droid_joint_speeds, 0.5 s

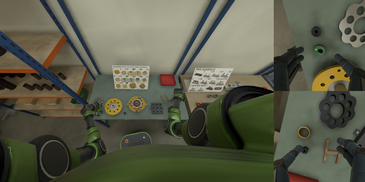R joints 34 4 78 -27 -52 -133, 435 -510 900, -1 2 -100, -34 94 2, 87, tips 0 -53 145, 12 52 147, -12 52 147. L joints 22 -2 79 34 -53 120, 471 324 869, -1 1 -100, 92 -40 -2, 78, tips 0 48 146, 12 -47 147, -12 -47 147. Torso joints 839. Base. Head -11 60. Camera 98 -14 1828, 49 -9 -87, -19 -98 0

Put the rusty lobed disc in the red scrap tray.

[-0.67, -0.16, 0.22, -0.25, -0.47, 0.70, 0.30, 0.000, 0.000, 0.000, 0.000, 0.000, 0.000, 0.000, 0.000, 0.000, 0.00, 0.00, 0.00, 0.00, 0.00, 0.00, 0.31, 0.000, 0.000, 0.000, 0.000, 0.000, 0.000, 0.000, 0.000, 0.000, 0.000, 0.000, 0.000, 0.000, 0.00, 0.00]
